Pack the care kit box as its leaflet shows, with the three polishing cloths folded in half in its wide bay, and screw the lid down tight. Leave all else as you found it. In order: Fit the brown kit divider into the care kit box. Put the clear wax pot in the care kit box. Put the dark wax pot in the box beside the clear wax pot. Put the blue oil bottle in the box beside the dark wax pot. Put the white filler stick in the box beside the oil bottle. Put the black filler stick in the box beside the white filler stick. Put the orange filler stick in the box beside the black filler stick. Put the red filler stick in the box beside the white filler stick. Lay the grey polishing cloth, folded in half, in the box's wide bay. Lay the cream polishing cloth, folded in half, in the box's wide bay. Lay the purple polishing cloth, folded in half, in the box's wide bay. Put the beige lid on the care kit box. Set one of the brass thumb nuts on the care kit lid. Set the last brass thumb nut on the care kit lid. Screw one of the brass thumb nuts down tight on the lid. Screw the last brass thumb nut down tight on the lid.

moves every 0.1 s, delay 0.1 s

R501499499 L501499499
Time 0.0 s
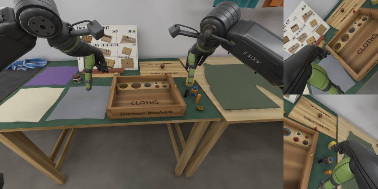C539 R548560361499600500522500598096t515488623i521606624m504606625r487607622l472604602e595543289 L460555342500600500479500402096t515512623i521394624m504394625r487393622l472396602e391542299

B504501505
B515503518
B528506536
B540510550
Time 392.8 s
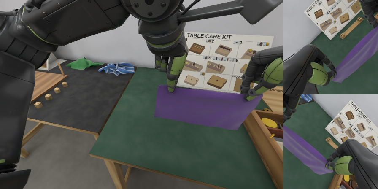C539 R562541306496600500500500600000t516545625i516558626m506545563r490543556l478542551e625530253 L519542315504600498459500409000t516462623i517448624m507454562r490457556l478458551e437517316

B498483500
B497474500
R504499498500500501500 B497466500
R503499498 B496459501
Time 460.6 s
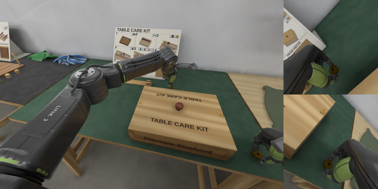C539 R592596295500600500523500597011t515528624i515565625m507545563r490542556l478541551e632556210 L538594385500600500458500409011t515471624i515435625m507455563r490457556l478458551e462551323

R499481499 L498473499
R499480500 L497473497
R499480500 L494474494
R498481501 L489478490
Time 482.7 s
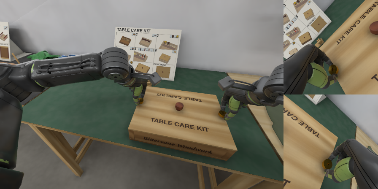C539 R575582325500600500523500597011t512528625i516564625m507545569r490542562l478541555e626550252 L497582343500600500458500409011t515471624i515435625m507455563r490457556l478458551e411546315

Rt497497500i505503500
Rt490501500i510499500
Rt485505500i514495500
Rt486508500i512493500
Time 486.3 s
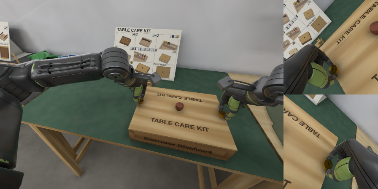C539 R575582325500600500523500597011t510528625i519563625m507545569r490542562l478541555e627550252 L497582343500600500458500409011t515471624i515435625m507455563r490457556l478458551e411546315

Rt503499500i498502500
Rt501496500i499505500
Rt500496500i501505500
Rt495498500i506503500
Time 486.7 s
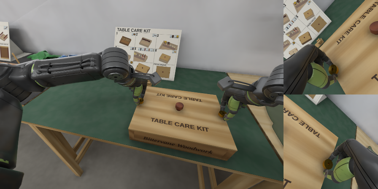C539 R575582325500600500523500597014t514526625i515566625m507545569r490542562l478541555e627550252 L497582343500600500458500409011t515471624i515435625m507455563r490457556l478458551e411546315

Rt489502500i512498500
Rt485506500i514494500
Rt488509500i511492500
Rt496509499i504492499
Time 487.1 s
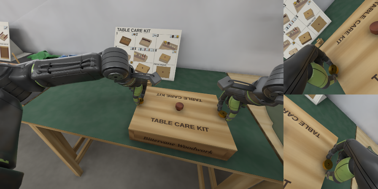C539 R575582325500600500523500597015t505525625i526566625m507545569r490542562l478541555e627550252 L497582343500600500458500409011t515471624i515435625m507455563r490457556l478458551e411546315

Rt504510499i497491498
Rt508511499i494490498
Rt508506500
Rt508505500i495493498
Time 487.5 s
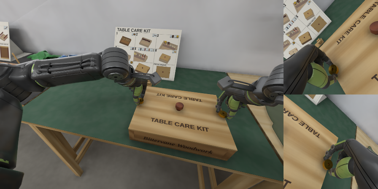C539 R575582325500600500523500597002t501535624i529559624m507545569r490542562l478541555e627550252 L497582343500600500458500409011t515471624i515435625m507455563r490457556l478458551e411546315

Rt509505499i495493497
Rt510505499i494494497
Rt510505498i493494497
Rt511506498i493493497
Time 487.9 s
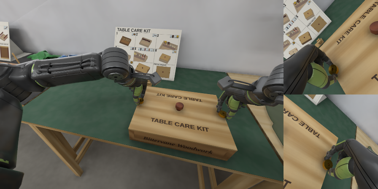C539 R575582325500600500523500597005t503532625i527560625m507545569r490542562l478541555e627550252 L497582343500600500458500409011t515471624i515435625m507455563r490457556l478458551e411546315

Rt511507498i493493497
Rt511509498i495492497
Rt510510497i496491497
Rt505500500i497501500
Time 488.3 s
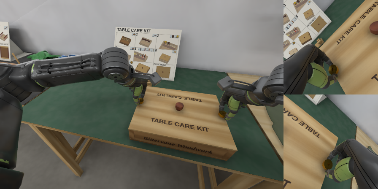C539 R575582325500600500523500597011t510528625i518563625m507545569r490542562l478541555e627550252 L497582343500600500458500409011t515471624i515435625m507455563r490457556l478458551e411546315

Rt503497500i499504500
Rt501496500i500505500
Rt498497500i503504500
Rt491500500i509500500
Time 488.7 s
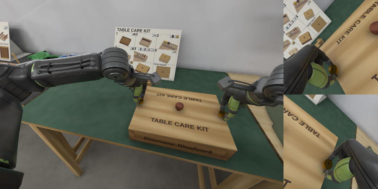C539 R575582325500600500523500597016t514525625i515566625m507545569r490542562l478541555e627550252 L497582343500600500458500409011t515471624i515435625m507455563r490457556l478458551e411546315

Rt486505500i514496500
Rt486508500i514493500
Rt493509499i507492499
Rt501510499i499491499
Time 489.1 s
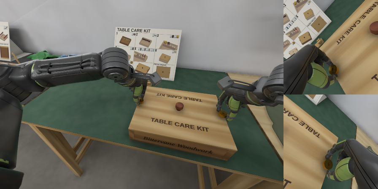C539 R575582325500600500523500597013t501527625i529565625m507545569r490542562l478541555e627550252 L497582343500600500458500409011t515471624i515435625m507455563r490457556l478458551e411546315

Rt507511499i494490498
Rt508509499i494490497
Rt509505500i495492498
Ri495493497
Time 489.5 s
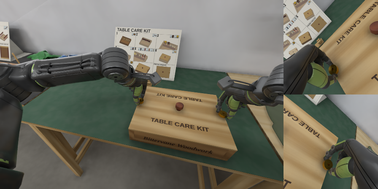C539 R575582325500600500523500597002t501535624i529559625m507545569r490542562l478541555e627550252 L497582343500600500458500409011t515471624i515435625m507455563r490457556l478458551e411546315

Rt510504499i494493497
Rt510505499i493493497
Rt511505498i493493497
Rt512506498i494493497
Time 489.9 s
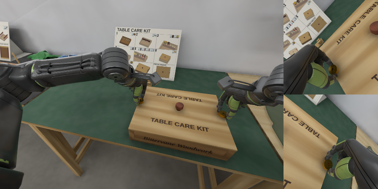C539 R575582325500600500523500597006t504532625i525561625m507545569r490542562l478541555e627550252 L497582343500600500458500409011t515471624i515435625m507455563r490457556l478458551e411546315

Rt511507498i495492497
Rt510509498i496491497
hold
Rt504497500i498502500
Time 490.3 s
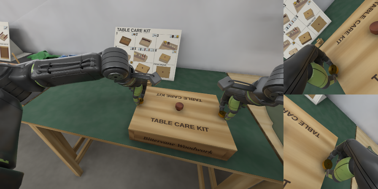C539 R575582325500600500523500597011t511529625i518564625m507545569r490542562l478541555e627550252 L497582343500600500458500409011t515471624i515435625m507455563r490457556l478458551e411546315

Rt503495500i499505500
Rt501495500i501505500
Rt494498500i506502500
Rt487503500i512497500
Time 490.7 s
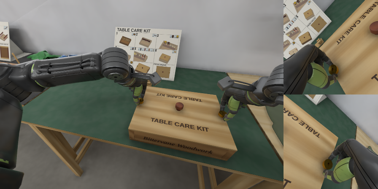C539 R575582325500600500523500597017t515524625i516567625m507545569r490542562l478541555e627550252 L497582343500600500458500409011t515471624i515435625m507455563r490457556l478458551e411546315

Rt485507500i514493500
Rt490508499i510492499
Rt498509499i503492499
Rt505510499i496491498
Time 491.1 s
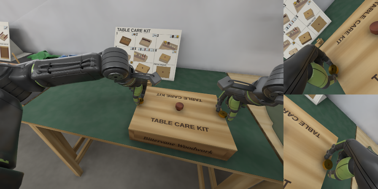C539 R575582325500600500523500597010t500529625i530562625m507545569r490542562l478541555e627550252 L497582343500600500458500409011t515471624i515435625m507455563r490457556l478458551e411546315

Rt508511499i494490497
Rt508506500i494492498
Rt509505500
Ri494493497
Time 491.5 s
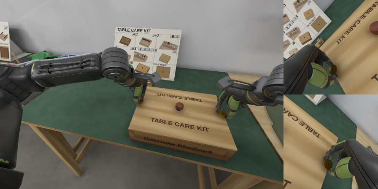C539 R575582325500600500523500597002t501535624i529560625m507545569r490542562l478541555e627550252 L497582343500600500458500409011t515471624i515435625m507455563r490457556l478458551e411546315

Rt510505499i494493497
Rt510505498i493493496
Rt511506498i493492497
Rt512507498i494492497
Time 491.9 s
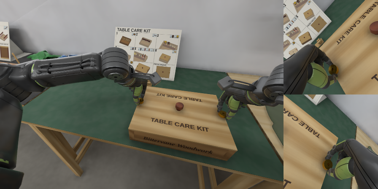C539 R575582325500600500523500597007t505532625i524562625m507545569r490542562l478541555e627550252 L497582343500600500458500409011t515471624i515435625m507455563r490457556l478458551e411546315

Ri495491497
Rt510509497
Rt505498500i498501500
Rt503495500i499504500
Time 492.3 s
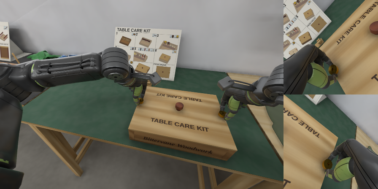C539 R575582325500600500523500597010t512529625i516563625m507545569r490542562l478541555e627550252 L497582343500600500458500409011t515471624i515435625m507455563r490457556l478458551e411546315

Rt502495500i500505500
Rt497497500i504503500
Rt490501500i510499500
Rt485506500i514495500
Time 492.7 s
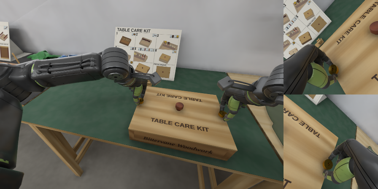C539 R574582325500600500523500597018t514524625i516568625m507545569r490542562l478541555e627550252 L497582343500600500458500409011t515471624i515435625m507455563r490457556l478458551e411546315

Rt487508500i513493500
Rt494509499i506492499
Rt502510499i498491498
Rt508511499i494489498
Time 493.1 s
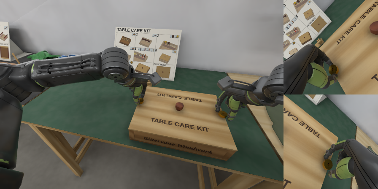C539 R575582325500600500523500597008t499531625i532562625m507545569r490542562l478541555e627550252 L497582343500600500458500409011t515471624i515435625m507455563r490457556l478458551e411546315

Rt510506500i494491498
hold
Ri494493497
Rt509504499i493493497
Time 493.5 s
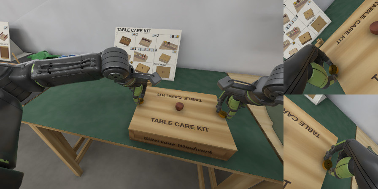C539 R575582325500600500523500597003t502534624i529560625m507545569r490542562l478541555e627550252 L497582343500600500458500409011t515471624i515435625m507455563r490457556l478458551e411546315

Rt511505499i493493497
Rt511505498i493493497
Rt512506498i494492497
Rt511507498i494491497
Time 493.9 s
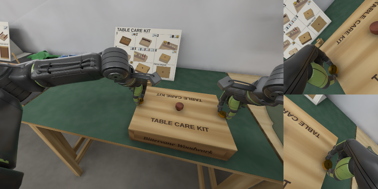C539 R575582325500600500523500597007t506531625i523563625m507545569r490542562l478541555e627550252 L497582343500600500458500409011t515471624i515435625m507455563r490457556l478458551e411546315

Rt510508498i496491497
Rt506499500i497501500
Rt504496500i499503500
Rt503495500i500505500
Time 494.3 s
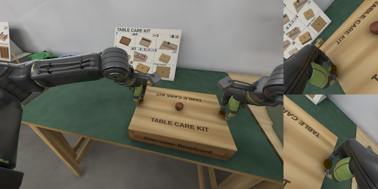C539 R575582325500600500523500597011t512528625i516564625m507545569r490542562l478541555e627550252 L497582343500600500458500409011t514471624i515435625m507455563r490457556l478458551e411546315

Rt499496500i502504500
Rt493499500i508501500
Rt487504500i513496500
Rt485508500i514493500
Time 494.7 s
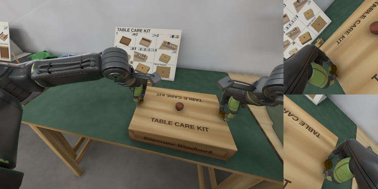C539 R575582325500600500523500597018t512523625i518568625m507545569r490542562l478541555e627550252 L497582343500600500458500409011t515471624i515435625m507455563r490457556l478458551e411546315

Rt490509499i508492499
Rt499509499i501492498
Rt506510499i495490497
Rt509510499i494489497
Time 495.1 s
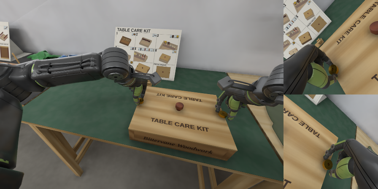C539 R575582325500600500523500597005t499532624i531560625m507545569r490542562l478541555e627550252 L497582343500600500458500409011t515471624i515435625m507455563r490457556l478458551e411546315

Rt508505500i494492498
Rt509504500
Ri494493497
Rt510504499i494493497
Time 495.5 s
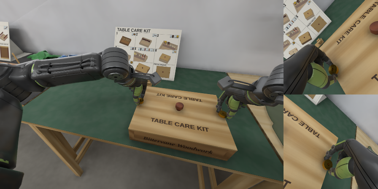C539 R575582325500600500523500597003t502534624i528560625m507545569r490542562l478541555e627550252 L497582343500600500458500409011t515471624i515435625m507455563r490457556l478458551e411546315

Rt511505499i493493497
Rt511506498i493492497
Rt511507498i494492497
Rt511508498i496491497
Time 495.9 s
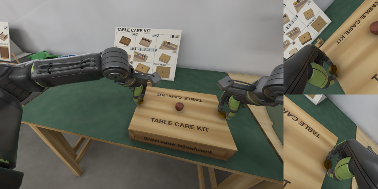C539 R575582325500600500523500597008t507531625i521563625m507545569r490542562l478541555e627550252 L497582343500600500458500409011t515471624i515435625m507455563r490457556l478458551e411546315

Ri498491497
Rt505497500i498502500
Rt504495500i499505500 Lt501489498i502512497
Rt502495500i500505500
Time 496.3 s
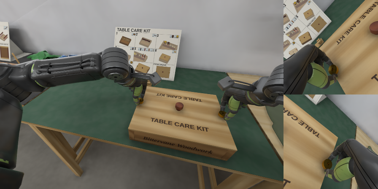C539 R575582325500600500523500597011t512528625i516564625m507545569r490542562l478541555e626550252 L497582343500600500458500409011t514471624i515435625m507455563r490457556l478458551e411546315

Rt496497500i505502500
Rt488502500i511498500
Rt485506500i514494500
Rt488509499i511492499
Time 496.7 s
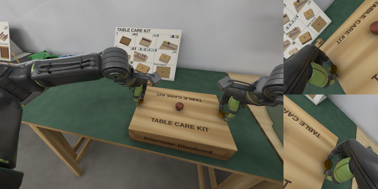C539 R575582325500600500523500597017t510524625i521568625m507545569r490542562l478541555e627550252 L497582343500600500458500409011t515471624i515435625m507455563r490457556l478458551e411546315

Rt496509499i504492499
Rt504510499i498491498
Rt508510500i494490498
Rt509506500
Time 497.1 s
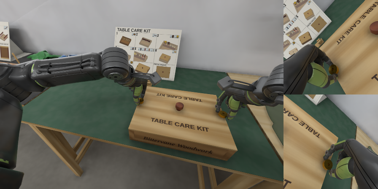C539 R575582325500600500523500597003t500534624i531560624m507545569r490542562l478541555e627550252 L497582343500600500458500409011t515471624i515435625m507455563r490457556l478458551e411545315

Ri494492498
Rt509505499i494493497
Rt510504499i494493497
Rt511505498i494493496
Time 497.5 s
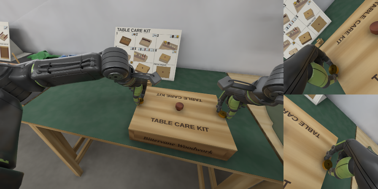C539 R575582325500600500523500597004t502534625i528560625m507545569r490542562l478541555e627550252 L497582343500600500458500409011t515471624i515435625m507455563r490457556l478458551e411545315

Rt511506498i493493497
Rt511506498i493492497
Rt511507498i494491497
hold
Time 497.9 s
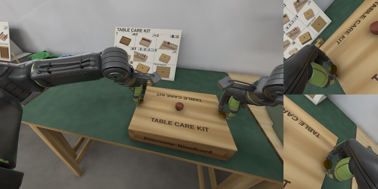C539 R575582325500600500523500597009t508530624i520563625m507545569r490542562l478541555e627550252 L497582343500600500458500409011t515471624i515435625m507455563r490457556l478458551e411545315

Rt505499500i497501500
Rt504496500i499504500
Rt503495500i500505500
Rt498497500i503503500
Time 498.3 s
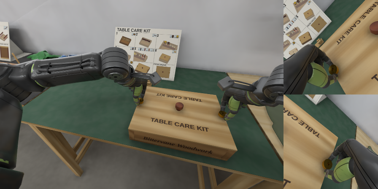C539 R575582325500600500523500597013t513527624i515565625m507545569r490542562l478541555e627550252 L497582343500600500458500409011t515471624i515435625m507455563r490457556l478458551e411545315

Rt491500500i509500500
Rt486505500i514496500
Rt486507500i514493500
Rt492508500i507492500
